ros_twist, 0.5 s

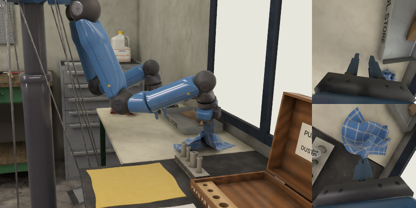R 505 -408 904, 27 33 -90, 65 64 42, 2. L 416 -83 887, 22 1 -98, 96 -17 22, 30. Base. Camera -31 -1522 1289, 27 93 -23, 96 -28 1

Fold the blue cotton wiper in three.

right_twist: {linear: {x: 0.000, y: 0.000, z: 0.000}, angular: {x: 0.00, y: 0.00, z: 0.00}}
right_gripper: {position: 0.000}
left_twist: {linear: {x: 0.025, y: -0.172, z: -0.024}, angular: {x: -0.02, y: 0.22, z: 0.04}}
left_gripper: {position: 0.030}
cmd_vel: {linear: {x: 0.000, y: 0.000}, angular: {z: 0.000}}
